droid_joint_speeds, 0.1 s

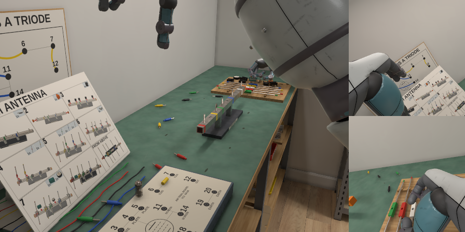R joints 13 69 -4 83 125 -47 -14, 615 -560 78, 4 71 -70, 100 -5 1, 19, tips 24 31 133, 26 86 135, 8 55 93. L joints 34 58 28 114 69 -78 1, 625 548 451, 42 -7 -91, -89 16 -42, 119, tips 21 14 152, 30 -130 154, 6 -130 154. Torso joints 509. Base. Camera 286 1056 498, 42 -83 -37, -89 -45 0

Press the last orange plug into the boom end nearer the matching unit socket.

[0.21, -0.07, 0.05, -0.57, 0.02, -0.50, -0.35, 0.84, 0.000, 0.000, 0.000, 0.000, 0.000, 0.000, 0.000, 0.000, 0.000, 0.01, 0.00, -0.01, 0.00, 0.00, 0.00, 0.00, 0.00, 0.000, 0.000, 0.000, 0.000, 0.000, 0.000, 0.000, 0.000, 0.000, -0.001, 0.000, 0.000, 0.00]
